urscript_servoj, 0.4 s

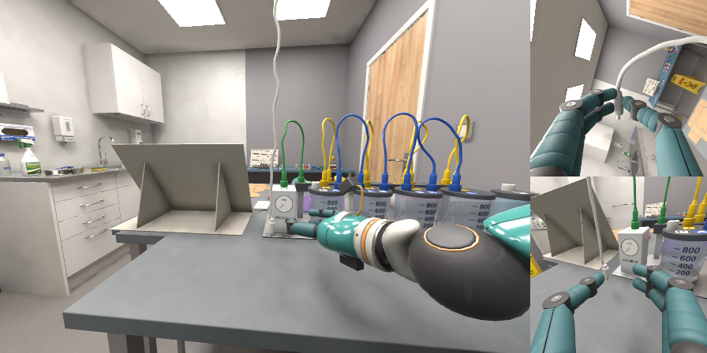R joints 82 44 -97 107 -28 -47 -151, 562 30 103, 79 59 -17, 60 -80 -4, 39, tips 0 -29 146, 12 27 147, -12 28 147. L joints 147 64 -86 69 60 -50 65, 599 222 818, 99 0 16, 15 -24 -96, 6, tips 0 13 145, 12 -10 146, -12 -12 146. Torso joints 480. Base. Camera 198 22 245, 96 24 -14, 24 -97 0
servoj([1.4239, 0.7735, -1.6916, 1.8600, -0.4913, -0.8233, -2.6324]) # right
rq_move(176) # right
set_thumb([0.000, -0.029, 0.146]) # right
set_index([0.012, 0.027, 0.147]) # right
set_middle([-0.012, 0.028, 0.147]) # right
servoj([2.5587, 1.1189, -1.5029, 1.2061, 1.0430, -0.8778, 1.1288]) # left
rq_move(242) # left
set_thumb([0.000, 0.013, 0.145]) # left
set_index([0.012, -0.010, 0.146]) # left
set_middle([-0.012, -0.012, 0.146]) # left
set_torso([0.480])
set_base([0.000, 0.000, 0.0000])

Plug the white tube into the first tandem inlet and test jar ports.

servoj([1.3850, 0.6931, -1.7190, 1.8578, -0.5612, -0.8697, -2.6707]) # right
servoj([2.5997, 0.9651, -1.4423, 0.8701, 1.1685, -0.8659, 0.8862]) # left
rq_move(255) # left
set_thumb([0.000, -0.014, 0.129]) # left
set_index([0.012, 0.011, 0.135]) # left
set_middle([-0.012, 0.011, 0.136]) # left
